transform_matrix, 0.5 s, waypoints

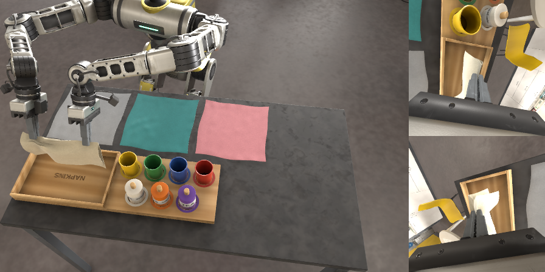R 599 -164 167, 52 12 -84, -82 -19 -54, 2. L 561 0 166, 52 11 -84, 82 19 54, 2. Base. Camera 952 533 1003, -53 -20 -82, -36 93 0
right matrix: 0.225 -0.823 0.521 0.599 -0.974 -0.190 0.121 -0.164 -0.001 -0.535 -0.845 0.167; gripper: 0.002
left matrix: -0.219 0.823 0.524 0.561 0.976 0.187 0.114 0.000 -0.004 0.536 -0.844 0.166; gripper: 0.002
base: 0.000 0.000 0.000

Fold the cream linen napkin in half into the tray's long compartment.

right matrix: 0.228 -0.741 0.631 0.674 -0.974 -0.173 0.149 -0.148 -0.001 -0.648 -0.761 0.163
left matrix: -0.231 0.743 0.628 0.635 0.973 0.180 0.145 0.014 -0.005 0.645 -0.764 0.162
